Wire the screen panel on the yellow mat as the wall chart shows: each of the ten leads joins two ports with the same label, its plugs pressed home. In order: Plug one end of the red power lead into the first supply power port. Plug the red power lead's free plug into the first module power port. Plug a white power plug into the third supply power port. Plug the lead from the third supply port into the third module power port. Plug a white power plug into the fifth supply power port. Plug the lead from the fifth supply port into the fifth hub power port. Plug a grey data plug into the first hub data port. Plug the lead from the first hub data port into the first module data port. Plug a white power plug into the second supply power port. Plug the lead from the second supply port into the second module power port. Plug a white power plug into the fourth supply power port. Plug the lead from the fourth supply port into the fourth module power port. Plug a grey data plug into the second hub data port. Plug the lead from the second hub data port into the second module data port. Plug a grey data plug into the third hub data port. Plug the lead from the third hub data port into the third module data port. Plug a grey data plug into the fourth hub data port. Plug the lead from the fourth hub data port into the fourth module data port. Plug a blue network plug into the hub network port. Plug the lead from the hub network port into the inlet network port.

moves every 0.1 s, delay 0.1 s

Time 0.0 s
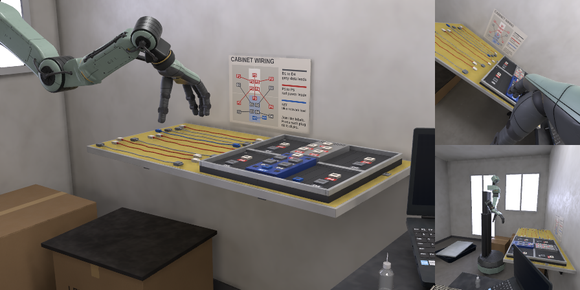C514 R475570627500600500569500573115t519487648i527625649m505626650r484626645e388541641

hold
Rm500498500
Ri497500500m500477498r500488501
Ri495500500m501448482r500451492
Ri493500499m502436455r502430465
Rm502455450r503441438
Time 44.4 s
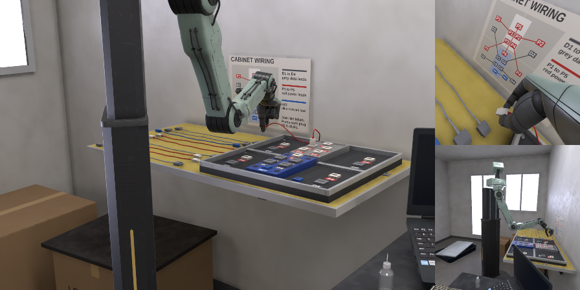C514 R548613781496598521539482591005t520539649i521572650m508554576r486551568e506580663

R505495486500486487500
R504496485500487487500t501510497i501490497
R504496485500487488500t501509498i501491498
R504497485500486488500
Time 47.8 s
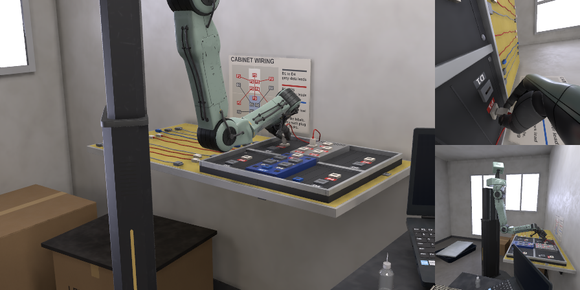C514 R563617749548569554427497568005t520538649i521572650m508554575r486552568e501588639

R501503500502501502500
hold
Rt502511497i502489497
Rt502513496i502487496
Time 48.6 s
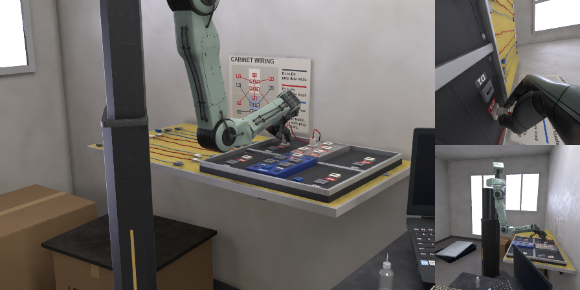C514 R563617749547569555428494569005t520539649i521572650m508554575r486552568e501588638

Rt503518494
Rt504523492i504477491m500500501
Rt505535486i507466484r500499501
Rt506540482i508461480r500499500
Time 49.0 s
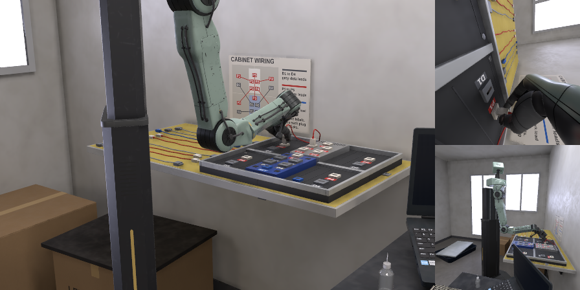C514 R563617749547569555428494569004t520540649i521571650m508554576r486552568e501588638

R500501500498498500500
R501502501497496500500r500500499
R502504501500499502500t506537484i507463482m500500499r500501499
R502506500502502503500t507537483i508462480
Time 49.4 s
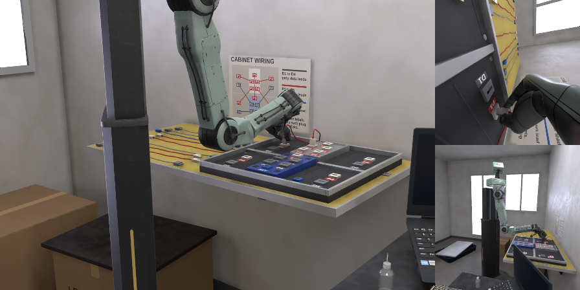C514 R563618749545570555426496567003t519541649i521571650m508554576r486551567e503587640

R502509500501502502500t507539482i508460479
R502511500
Rt509538482i508460479
hold
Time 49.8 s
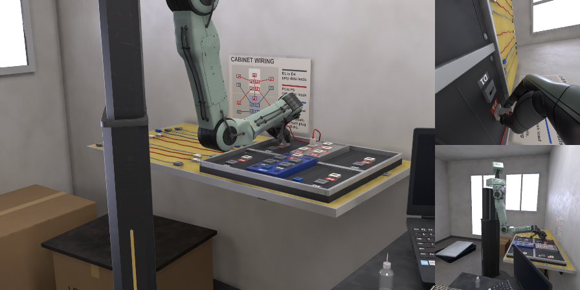C514 R563619749545570556427492568003t518541648i521572650m508554575r486552567e502588639

hold
hold
R501504501498499499500
R501502501497498498500
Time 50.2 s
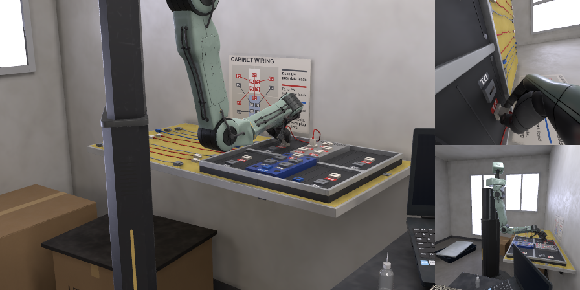C514 R563619749545570556427492568003t518541648i521572650m508554575r486552567e502588639

R501501501497498498500
R500501500498498498500
R500501500
hold
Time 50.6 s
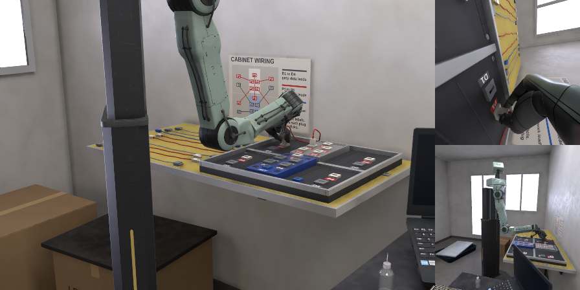C514 R563619749545570555425497566003t520541648i522571650m508554575r486552567e503587640

hold
R500501500t504521493i504479492
Rt499500500i500499500
Rt500499500i499500500
R500501499i499500500
R500500500t501500499i500500499
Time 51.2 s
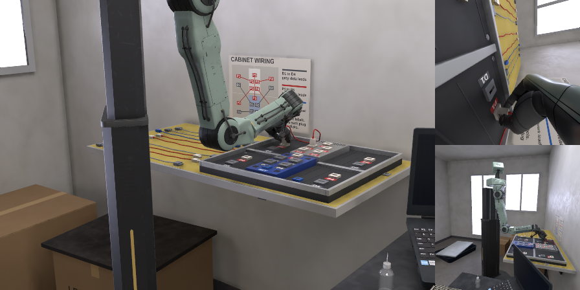C514 R563619749545570555425497566006t519538649i521573651m508554575r486552567e503587640

Ri500500499
Rt500496499i499504499m500500501r500500501
Rt500493500i499507500m500500502r500498505
Rm500498509r500498506
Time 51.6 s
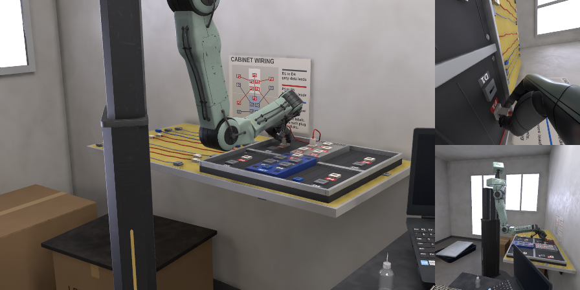C514 R563619749545570555425497566010t520536648i521576650m508554576r486552568e503587640

Rt500498501i500502500m500499506r500499506
Ri500499500m500499508r500499507
Rm500500506r500499506
R500499499t500501500m500500506r500499504
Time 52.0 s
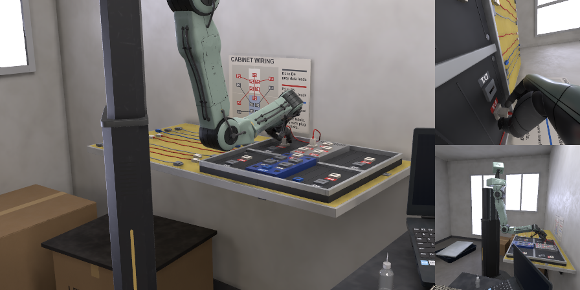C514 R563619749545570555425497566015t520532649i521580650m508553583r486550575e503587640

Rm500500503r500499502
R500499500m500500502
hold
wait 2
R497495496t500499500i500501500
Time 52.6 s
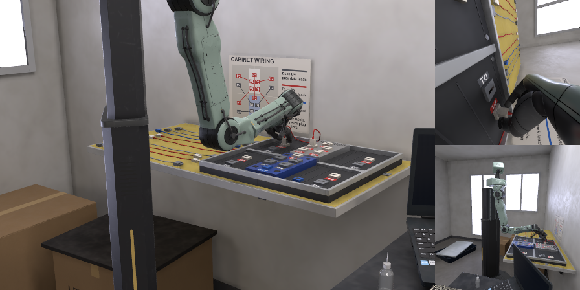C514 R563619749545570555425497566014t520533649i521579650m508552589r487548579e503587640

R494490492
R492483490500501500500
R491478490500503499500
R490482492499509499500
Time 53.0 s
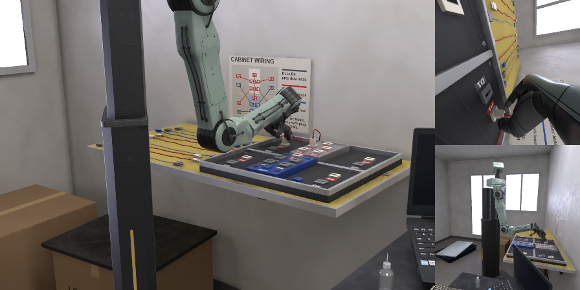C514 R561614746546570555425497566015t520532649i521580650m508552590r487548579e501588638

R489487496499515500500
R487491496500517499500
R485493495500518499500
R483496495500518499500
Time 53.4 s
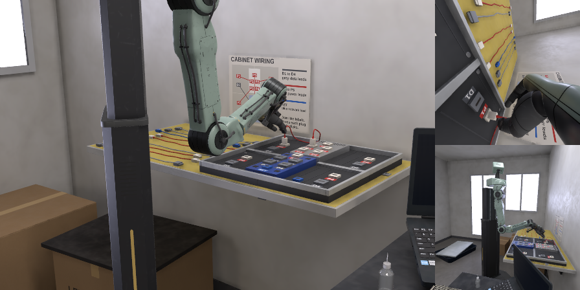C514 R557608744554570546437498577015t520532649i521580650m508552590r487548579e494589632

R483498495500517499500
R484499495500517499500
R486498496500516499500
R488498496500512499500
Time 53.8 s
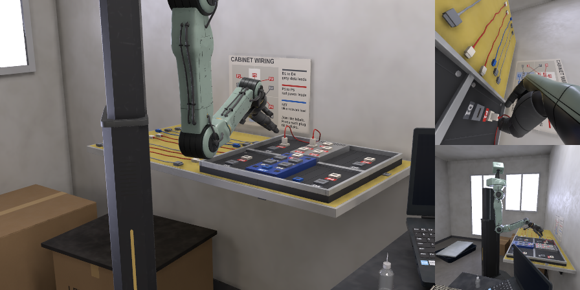C514 R550607740566570527463500593015t520532649i521580650m508552590r487548579e488590626

R490500496500509499500
R494501498
R497501499
R499501499500500500500
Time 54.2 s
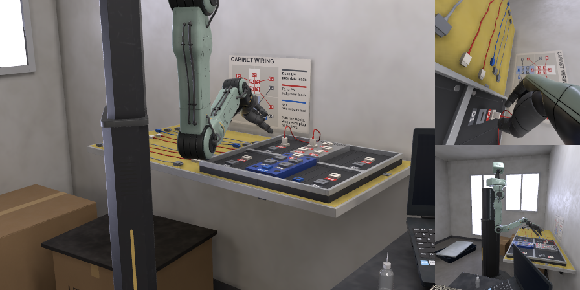C514 R546606738570569517476500597015t520532649i521580650m508552590r487548579e487590623

hold
hold
B497500500
B489500500
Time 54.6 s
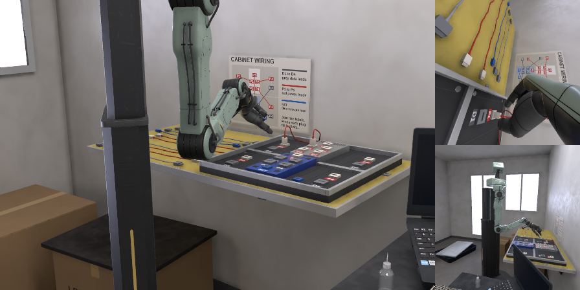C514 R545606738571569517476500597015t520532649i521580650m508552590r487548579e487590623

R499499500 B477500500
B465500500
B456500500
B450500500
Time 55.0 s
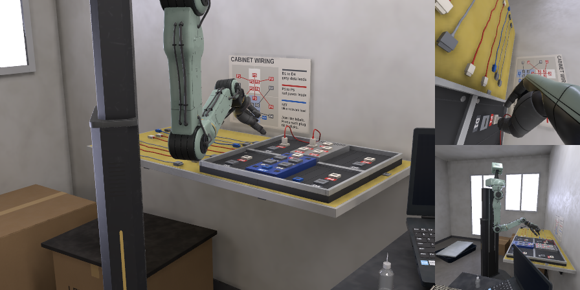C514 R537607737570569517476500597015t520532649i521580650m508552590r487548579e477590621

B446500500
B446500501
B449500501
B455500500
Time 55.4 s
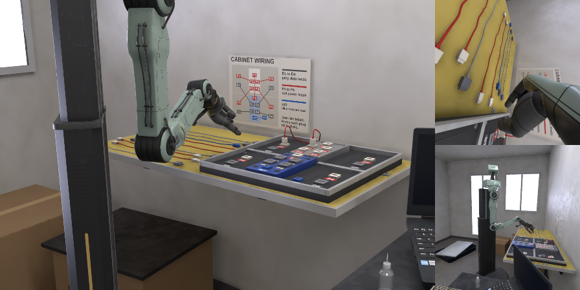C514 R513606733570569517476500597015t520532649i521580650m508552590r487548579e455590618

B463500500
B474500500
B486500500
hold
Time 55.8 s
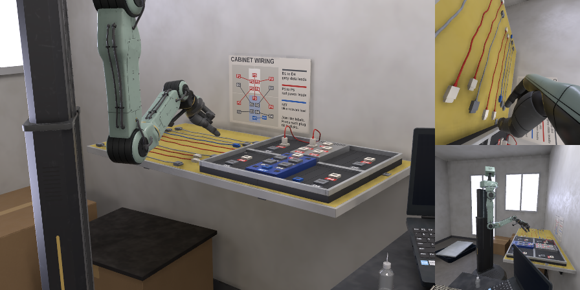C514 R496606730571568517476500597015t520532649i521580650m508552590r487548579e438590615

hold
hold
hold
hold
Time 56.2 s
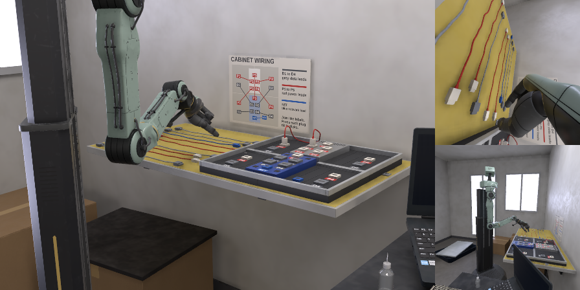C514 R496606730570569517476500597015t520532649i521580650m508552590r487548579e437590615

hold
hold
R496501499500502500500
R490501498500505500500
